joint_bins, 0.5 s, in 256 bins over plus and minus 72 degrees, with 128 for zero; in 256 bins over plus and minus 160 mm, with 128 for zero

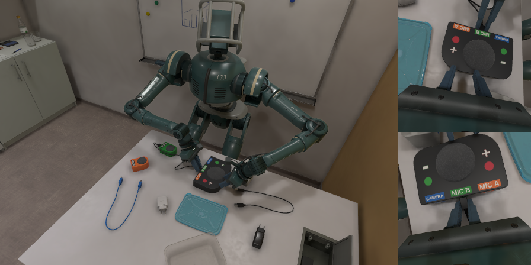R joints 61 20 -83 106 -115 66 -4, 367 73 26, 3 46 -89, 100 -5 0, 15. L joints 60 68 -76 106 -72 62 -66, 403 221 45, -4 -58 -81, -100 5 1, 40. Torso joints 240. Base. Camera 1086 403 907, -70 -32 -64, -44 90 3

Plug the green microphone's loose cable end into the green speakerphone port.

130 130 127 130 129 132 129 0 129 129 128 128 126 130 129 93 128 128 128 128
